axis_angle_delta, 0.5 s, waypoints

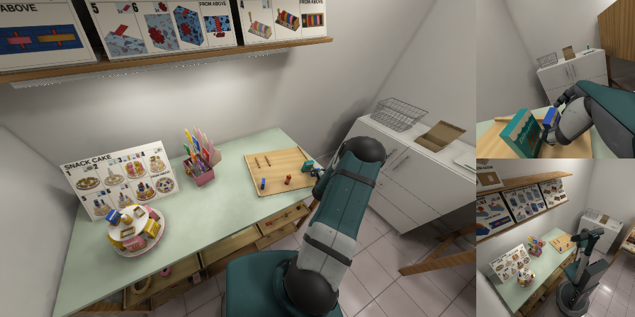R 586 -326 62, 87 8 -48, 10 -100 0, 34, tips 15 13 124, 15 80 126, 6 43 74. Base. Head -3 46. Camera 20 169 784, 69 -4 -72, -5 -100 0

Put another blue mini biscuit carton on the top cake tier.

position: 0.0 0.0 0.0; rotation: 0.13 0.63 -0.76 0.1; gripper: 2.2; thumb: 0.0 0.7 0.0; index: 0.0 -1.0 0.0; middle: 0.0 0.0 -0.1
base: 0.0 0.0 0.0
head: 0.1 0.0
